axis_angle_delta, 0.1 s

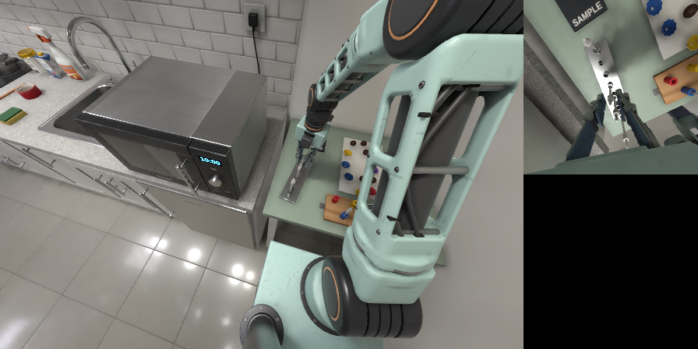R 451 123 135, 0 -1 -100, -26 -97 1, 26. Camera -14 155 722, 51 15 -85, 29 -96 0

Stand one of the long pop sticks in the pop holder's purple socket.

position: 0.1 0.0 0.0; gripper: 0.9
